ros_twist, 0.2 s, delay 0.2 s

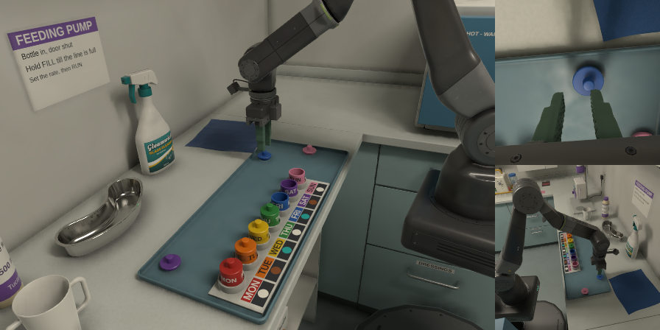R 554 82 936, -1 1 -100, 15 -99 -1, 27. Camera 72 831 1371, 51 -71 -49, -83 -56 -5

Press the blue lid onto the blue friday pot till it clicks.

twist: {linear: {x: 0.002, y: -0.004, z: -0.011}, angular: {x: 0.00, y: 0.00, z: 0.00}}
gripper: {position: 0.027}
